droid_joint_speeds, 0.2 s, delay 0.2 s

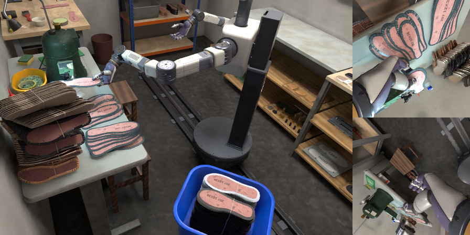R joints 43 60 -38 121 -101 54 -14, 549 -146 912, 53 85 2, 13 -6 -99, 47, tips 15 16 124, 21 78 125, 4 77 125, -12 78 122, -27 80 110. L joints 80 59 -83 76 -155 92 85, 611 636 909, 32 94 12, 9 -16 98, 0, tips 15 -38 124, 21 -54 126, 4 -52 124, -13 -49 121, -28 -50 110. Torso joints 535. Base. Camera -250 1540 1706, 30 -70 -65, -90 -44 6

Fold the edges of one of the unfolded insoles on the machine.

[0.00, 0.00, 0.00, 0.00, 0.00, 0.00, 0.00, 0.51, 0.000, 0.000, 0.000, 0.000, 0.000, 0.000, 0.000, 0.000, 0.000, 0.000, 0.000, 0.000, 0.000, 0.000, 0.000, -0.02, 0.06, 0.01, 0.19, 0.00, 0.11, 0.06, 1.00, 0.000, 0.000, 0.000, 0.000, 0.000, 0.000, 0.000, 0.000, 0.000, 0.000, 0.000, 0.000, 0.000, 0.000, 0.000, 0.000, 0.000, 0.000, 0.00]
